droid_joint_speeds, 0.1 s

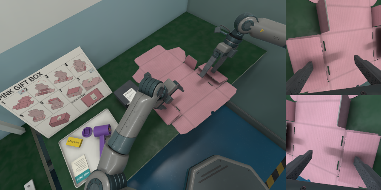R joints 73 34 -65 83 -84 87 -145, 671 -133 812, -8 46 -89, 16 -87 -46, 116. L joints 69 40 -64 104 86 -79 69, 625 116 811, 9 -46 -89, 16 -87 46, 116. Torso joints 559. Base. Camera 372 322 1441, 48 -11 -87, -42 -90 -12

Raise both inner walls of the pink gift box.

[0.33, 0.03, -0.19, 0.04, -0.23, 0.36, 0.13, 0.09, 0.40, 0.02, -0.19, 0.01, 0.07, -0.57, 0.14, 0.10, 0.001, 0.000, 0.000, 0.00]
